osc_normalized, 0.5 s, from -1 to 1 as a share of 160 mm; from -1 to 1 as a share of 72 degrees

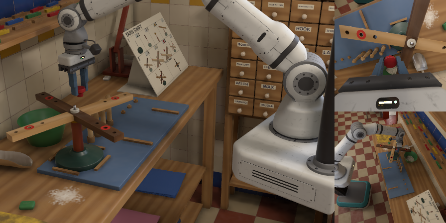R 658 288 1022, 0 -1 -100, -10 99 -1, 34. Base. Camera -372 1139 1539, 57 -71 -41, -78 -62 -1

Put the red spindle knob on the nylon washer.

[-0.111, 0.340, 0.087, -0.002, 0.003, 0.280, 0.98, 0.000, 0.000, 0.000]
